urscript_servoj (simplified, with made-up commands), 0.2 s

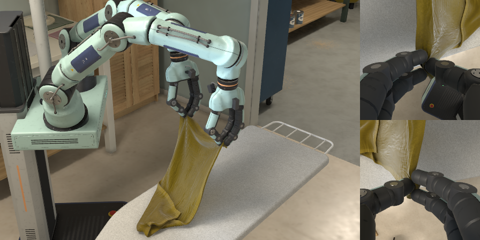R joints 15 35 -17 54 -38 99 -88, 620 -576 1141, 0 0 -100, 87 49 0, 0, tips 0 -20 174, 15 -3 175, -15 -3 174. L joints -55 70 3 37 -42 90 61, 518 -391 1139, 15 -20 -97, -87 -49 -4, 0, tips 0 19 175, 15 2 176, -15 0 176. Torso joints 556. Camera 419 -1880 1950, 4 87 -49, 100 -5 0
right: servoj([0.2618, 0.6071, -0.2995, 0.9432, -0.6684, 1.7341, -1.5300])
right: rq_move(255)
right: set_thumb([0.000, -0.020, 0.174])
right: set_index([0.015, -0.003, 0.175])
right: set_middle([-0.015, -0.003, 0.174])
left: servoj([-0.9582, 1.2152, 0.0529, 0.6494, -0.7361, 1.5791, 1.0633])
left: rq_move(255)
left: set_thumb([0.000, 0.019, 0.175])
left: set_index([0.015, 0.002, 0.176])
left: set_middle([-0.015, 0.000, 0.176])
set_torso([0.556])

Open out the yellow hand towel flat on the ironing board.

right: servoj([0.2466, 0.6117, -0.3105, 0.7983, -0.7542, 1.9311, -1.6994])
right: set_thumb([0.000, 0.000, 0.164])
right: set_index([0.015, -0.019, 0.165])
right: set_middle([-0.015, -0.017, 0.166])
left: servoj([-0.9933, 1.1570, 0.0399, 0.6356, -0.7254, 1.6142, 1.1294])
left: set_thumb([0.000, 0.011, 0.172])
left: set_index([0.015, 0.008, 0.173])
left: set_middle([-0.015, 0.005, 0.173])
